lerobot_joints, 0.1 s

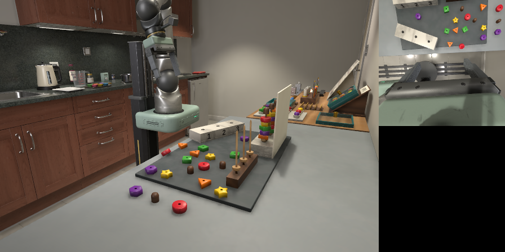R joints 35 -3 -28 115 18 59 -71, 275 -333 257, 32 -1 -95, -1 -100 0, 110. Torso joints 501. Base. Camera 760 -1037 314, -48 83 -28, 87 49 -2
{"j1.pos": 34.7, "j2.pos": -2.7, "j3.pos": -28.2, "j4.pos": 115.1, "j5.pos": 17.9, "j6.pos": 59.3, "j7.pos": -70.6, "grip.pos": 100, "t1.pos": 501.5, "forward.pos": 0.0, "left.pos": 0.0, "turn_left.pos": 0.0}

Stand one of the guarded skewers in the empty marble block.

{"j1.pos": 31.6, "j2.pos": -3.8, "j3.pos": -25.1, "j4.pos": 118.9, "j5.pos": 21.4, "j6.pos": 53.5, "j7.pos": -67.4, "grip.pos": 100, "t1.pos": 501.5, "forward.pos": 0.0, "left.pos": 0.0, "turn_left.pos": 0.0}
